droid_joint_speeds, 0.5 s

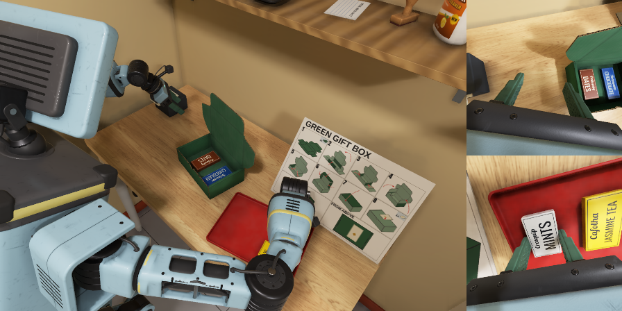R joints 100 66 -84 86 83 -79 104, 517 -466 21, 0 0 -100, -99 -12 0, 49. L joints 107 33 -72 86 71 -66 14, 672 118 175, 47 -35 -81, -61 -79 -1, 70. Torso joints 386. Base. Camera 4 -620 902, 56 40 -72, 58 -82 0

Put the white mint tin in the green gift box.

[0.06, 0.03, 0.05, 0.05, 0.02, -0.11, 0.01, 0.68, 0.00, 0.00, 0.00, 0.00, 0.00, 0.00, 0.00, 0.36, 0.000, 0.000, 0.000, 0.000]
